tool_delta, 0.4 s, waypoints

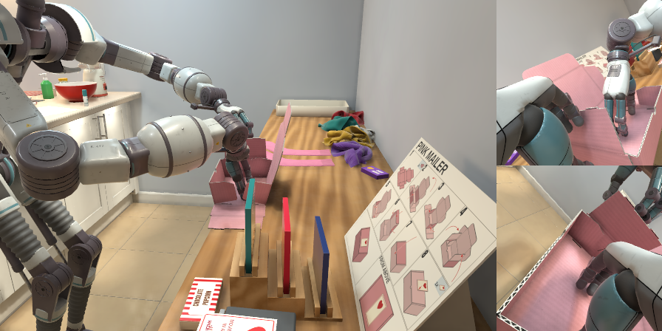R -19 453 1124, 22 97 2, 6 -3 100, 71, tips 20 12 152, 29 103 154, 6 103 154. L -41 350 1320, 23 86 -45, -57 49 66, 58, tips 22 -19 153, 30 -97 155, 6 -97 155. Base. Camera 476, 0 32 95, 100 1 0

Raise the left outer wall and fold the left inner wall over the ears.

R501499512498501500499t502502500i500501500m500500500 L491499504504501523501t500500500i500499499m500500500 B500500500
